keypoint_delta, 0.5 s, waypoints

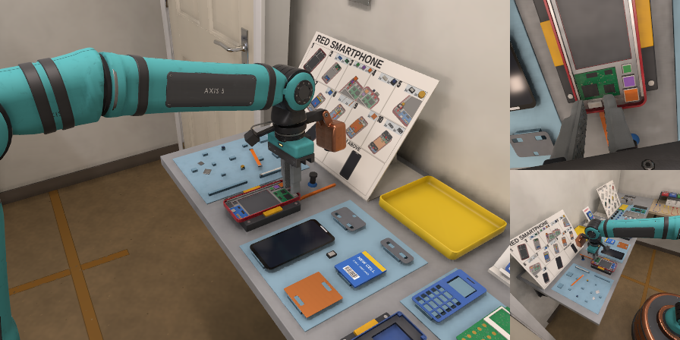R 80 548 736, 7 99 -11, -50 13 86, 20. Camera 594, 0 57 82, 100 0 0

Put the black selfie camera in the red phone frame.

R381491653486506521491499514
